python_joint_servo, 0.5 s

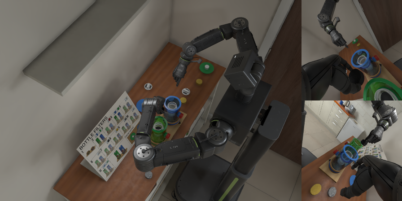R joints 91 61 -108 113 113 -47 -54, 423 -164 232, 1 1 -100, -1 100 1, 39, tips 12 4 105, 13 75 106, 5 37 62, -8 34 55, -18 33 50. L joints 87 51 -99 120 94 -46 -18, 417 74 260, 0 1 -100, -13 99 1, 24, tips 13 -13 104, 13 -63 106, 5 -37 53, -8 -36 47, -19 -35 42. Torso joints 841. Base. Camera 21 826 1704, 28 -45 -85, -85 -53 0
right.servo_j([1.582, 1.071, -1.886, 1.978, 1.978, -0.815, -0.936])
right.gripper.move(0.039)
right.move_thumb(0.012, 0.004, 0.105)
right.move_index(0.013, 0.075, 0.106)
right.move_middle(0.005, 0.037, 0.062)
right.move_ring(-0.008, 0.034, 0.055)
right.move_little(-0.018, 0.033, 0.050)
left.servo_j([1.527, 0.886, -1.732, 2.088, 1.632, -0.797, -0.315])
left.gripper.move(0.024)
left.move_thumb(0.013, -0.013, 0.104)
left.move_index(0.013, -0.063, 0.106)
left.move_middle(0.005, -0.037, 0.053)
left.move_ring(-0.008, -0.036, 0.047)
left.move_little(-0.019, -0.035, 0.042)
torso.move(0.841)
base.move(0.000, 0.000, 0.000)

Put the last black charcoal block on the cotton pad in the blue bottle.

right.servo_j([1.374, 1.224, -1.907, 1.711, 2.153, -1.053, -1.745])
right.move_thumb(0.013, 0.004, 0.105)
right.move_middle(0.006, 0.037, 0.062)
right.move_ring(-0.008, 0.034, 0.056)
right.move_little(-0.018, 0.033, 0.049)
left.servo_j([1.498, 0.578, -1.753, 2.064, 1.348, -0.759, 0.091])
left.gripper.move(0.009)
left.move_thumb(0.014, -0.026, 0.103)
left.move_index(0.014, -0.049, 0.102)
left.move_ring(-0.008, -0.036, 0.046)
left.move_little(-0.018, -0.035, 0.043)
